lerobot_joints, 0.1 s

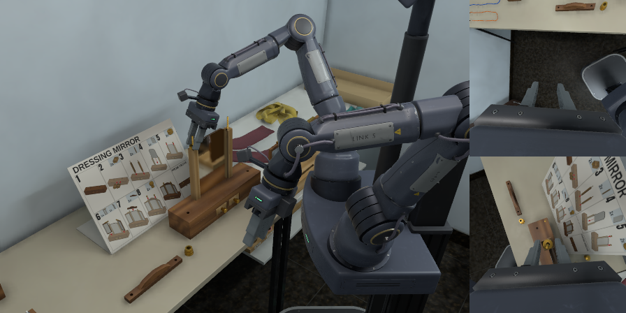R joints 36 26 52 100 -39 51 -6, 517 -192 291, 33 22 -92, 57 -82 0, 29. L joints 12 -16 10 115 -26 62 -36, 348 321 376, 32 13 -94, -58 -76 -30, 38. Torso joints 577. Base. Camera 398 975 983, -1 -84 -54, -100 1 0
{"right_j1.pos": 36.3, "right_j2.pos": 26.2, "right_j3.pos": 51.9, "right_j4.pos": 99.8, "right_j5.pos": -39.4, "right_j6.pos": 50.6, "right_j7.pos": -6.4, "right_grip.pos": 26, "left_j1.pos": 12.1, "left_j2.pos": -16.1, "left_j3.pos": 9.8, "left_j4.pos": 115.5, "left_j5.pos": -26.3, "left_j6.pos": 61.6, "left_j7.pos": -35.7, "left_grip.pos": 35, "t1.pos": 577.3, "forward.pos": 0.0, "left.pos": 0.0, "turn_left.pos": 0.0}

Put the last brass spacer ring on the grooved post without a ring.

{"right_j1.pos": 38.9, "right_j2.pos": 22.2, "right_j3.pos": 54.5, "right_j4.pos": 99.5, "right_j5.pos": -35.3, "right_j6.pos": 52.9, "right_j7.pos": -9.4, "right_grip.pos": 40, "left_j1.pos": 12.1, "left_j2.pos": -16.3, "left_j3.pos": 9.8, "left_j4.pos": 115.5, "left_j5.pos": -26.3, "left_j6.pos": 61.6, "left_j7.pos": -35.7, "left_grip.pos": 35, "t1.pos": 577.3, "forward.pos": 0.0, "left.pos": 0.0, "turn_left.pos": 0.0}
